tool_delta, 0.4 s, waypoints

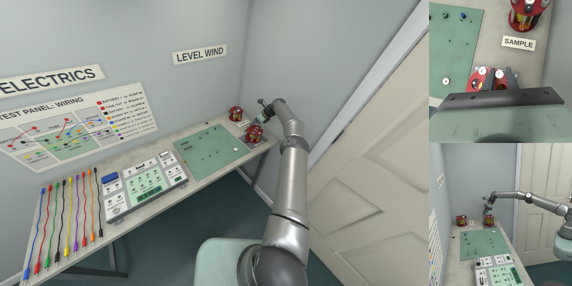R 273 614 803, -41 84 36, 66 0 75, 23. Head 2 45. Camera 720, 0 71 70, 100 0 0

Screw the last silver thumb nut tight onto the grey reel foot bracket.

R503500502481500529480 E498499
